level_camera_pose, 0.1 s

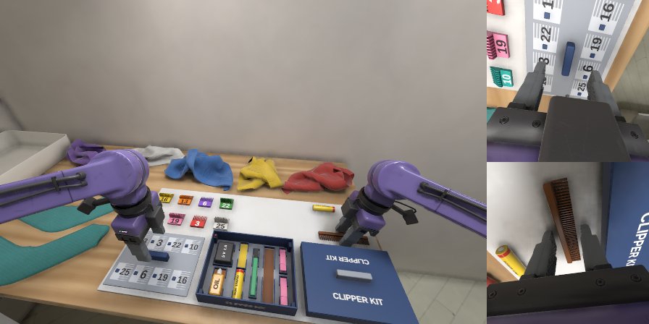R 271 498 346, -21 98 3, -13 0 -99, 35. L -213 441 287, 0 100 0, -13 0 -99, 60. Base. Camera 521, 0 59 81, 100 0 0
R568624337479598503487500401035 L447610322500600500487500401060 B500500500

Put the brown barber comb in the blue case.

R568625337479598503487500401035
